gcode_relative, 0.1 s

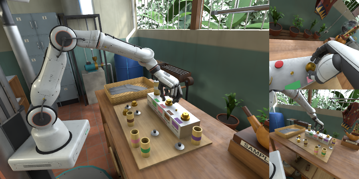R 693 208 135, -1 0 -100, 92 -38 -1, 39, tips 21 36 176, 34 97 178, 9 97 178, -14 57 93, -30 55 84. Base. Camera 518 -566 568, -3 91 -42, 100 0 -7

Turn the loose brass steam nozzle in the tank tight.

G91 G1 X0.0 Y0.4 Z-1.1 A0.2 B0.0 C6.8 S39.7
